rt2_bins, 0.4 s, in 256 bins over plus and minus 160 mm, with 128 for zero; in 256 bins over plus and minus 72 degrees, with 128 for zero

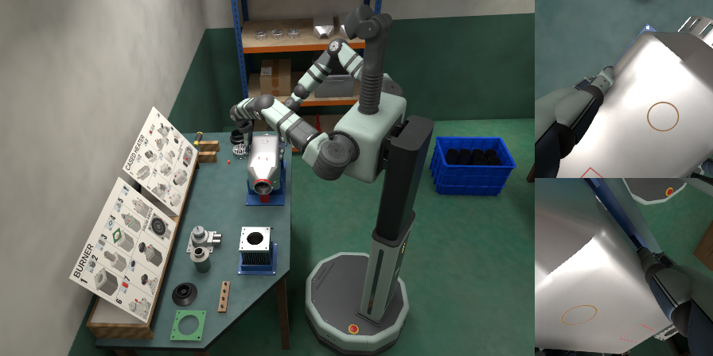R 505 -23 986, 59 72 -36, -67 19 -72, 23, tips 42 89 61, 24 121 79, 5 130 84, -15 123 81. L 520 -6 986, -68 -44 -59, -49 -33 81, 26, tips 47 -87 62, 23 -121 80, 4 -130 85, -14 -123 81. Base. Camera -349 1053 2060, 46 -57 -68, -81 -58 -7

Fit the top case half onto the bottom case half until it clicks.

0 125 126 128 128 128 128 185 128 128 129 127 127 130 126 128 128 128 128 128 131 131 128 128 128 128 224 128 127 129 128 128 128 127 128 128 127 129 129 128 128 128
